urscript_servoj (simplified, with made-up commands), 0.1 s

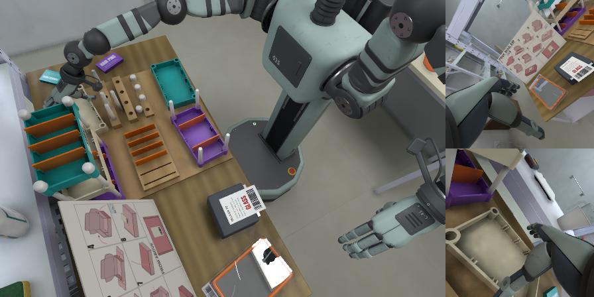R joints 100 15 34 31 25 -29 -45, 736 -289 857, -1 -1 -100, 100 6 -1, 81, tips 12 -31 89, 18 112 89, 3 110 91, -11 111 88. L joints 160 -3 -86 109 -76 -30 -19, 341 446 1118, 0 0 -100, -100 0 0, 81, tips 13 10 103, 18 -89 104, 3 -89 105, -11 -90 102. Torso joints 651. Base. Camera 631 345 1576, -30 -33 -90, -84 54 8
right: servoj([1.7408, 0.2704, 0.5861, 0.5345, 0.4386, -0.5141, -0.7786])
right: rq_move(0)
right: set_thumb([0.012, -0.031, 0.089])
right: set_index([0.018, 0.112, 0.089])
right: set_middle([0.003, 0.110, 0.091])
right: set_ring([-0.011, 0.111, 0.088])
left: servoj([2.7968, -0.0508, -1.5015, 1.9026, -1.3296, -0.5316, -0.3256])
left: rq_move(0)
left: set_thumb([0.013, 0.010, 0.103])
left: set_index([0.018, -0.089, 0.104])
left: set_middle([0.003, -0.089, 0.105])
left: set_ring([-0.011, -0.090, 0.102])
set_torso([0.651])
set_base([0.000, 0.000, 0.0000])

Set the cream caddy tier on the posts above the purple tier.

right: servoj([1.7398, 0.2766, 0.5898, 0.5476, 0.4360, -0.5020, -0.7794])
right: set_thumb([0.013, -0.031, 0.089])
right: set_index([0.017, 0.110, 0.090])
set_base([0.000, 0.000, -0.0006])
